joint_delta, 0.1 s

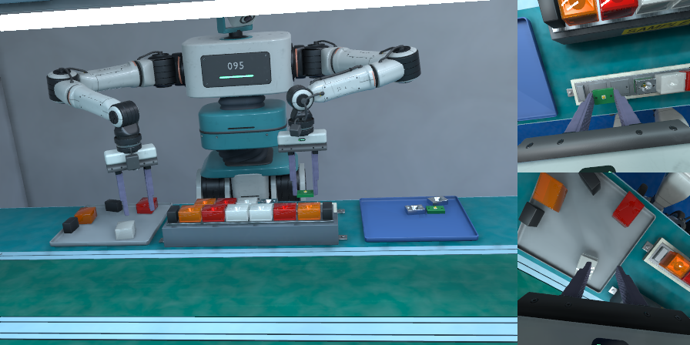R joints 92 56 -100 108 -91 81 31, 436 -262 69, -1 1 -100, -37 93 1, 56. L joints 94 49 -104 126 85 -80 74, 355 185 67, 0 1 -100, -5 -100 -1, 45. Torso joints 297. Base. Camera 1877 176 659, -94 -7 -33, -5 100 -7

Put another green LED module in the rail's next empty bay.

R501507491448502493534500 L494440502482502508542490 T498 B500500500
